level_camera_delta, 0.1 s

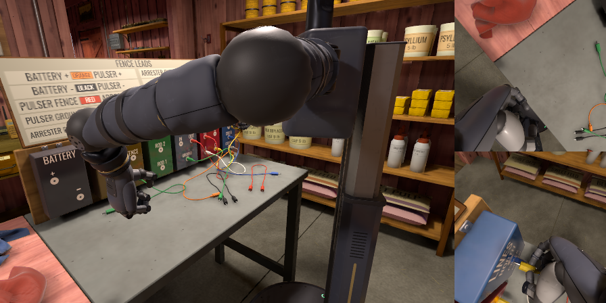R 32 314 1320, -61 79 -10, 52 50 69, 1, tips 17 34 106, 19 56 108, 6 44 63, -10 42 56, -22 41 51. L -183 277 532, 48 48 73, 38 -87 32, 17, tips 17 -25 107, 17 -69 108, 7 -44 75, -10 -41 66, -21 -39 59. Base. Camera 471, -1 31 95, 100 2 0

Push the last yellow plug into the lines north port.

R502500498500500500499t503521487i504479486m500500500r500500500l500500500 L501500500500500500499t500500500i500500500m500500500r500500500l500500499 B500500500
